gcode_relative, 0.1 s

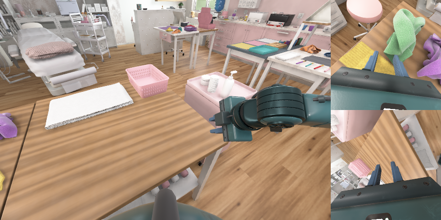R 411 -158 968, 55 20 -81, -83 0 -56, 28. L 348 859 835, 43 59 -69, 82 -57 2, 43. Base. Head 0 40. Camera 114 0 1283, 77 0 -64, 0 -100 0

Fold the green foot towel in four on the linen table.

T2 G91 G1 X1.2 Y-0.2 Z0.0 A-0.5 B0.2 C0.9 S48.0
